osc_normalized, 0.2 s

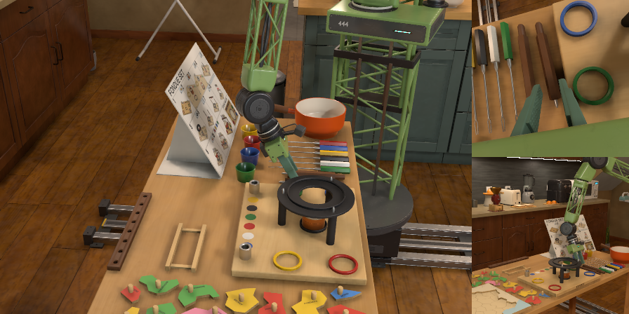R 810 15 36, -19 44 -88, 92 40 0, 31. Base. Camera 2158 504 885, -78 -39 -49, -45 89 0

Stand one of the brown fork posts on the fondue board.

[-0.010, 0.021, -0.045, 0.000, 0.000, 0.000, 0.40, 0.000, 0.000, 0.000]
